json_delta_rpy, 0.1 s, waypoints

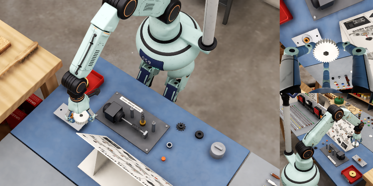R 543 -21 169, 1 0 -100, 76 65 1, 64, tips 0 -41 146, 34 19 146, -36 20 146. Base. Camera 1095 720 1711, -43 -33 -84, -60 80 0

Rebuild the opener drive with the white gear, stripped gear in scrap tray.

{"arm": {"position": {"x": -58.3, "y": 43.7, "z": 0.0}, "rotation": {"roll": 0.3, "pitch": 0.4, "yaw": -11.6}, "grip": 0.35, "thumb": {"thumb_x": 0.0, "thumb_y": 12.5, "thumb_z": -2.8}, "index": {"index_x": -16.5, "index_y": -8.9, "index_z": -4.5}, "middle": {"middle_x": 17.2, "middle_y": -9.7, "middle_z": -4.5}}, "base": {"forward": 0.3, "left": -0.1, "turn_left": 0.0}}
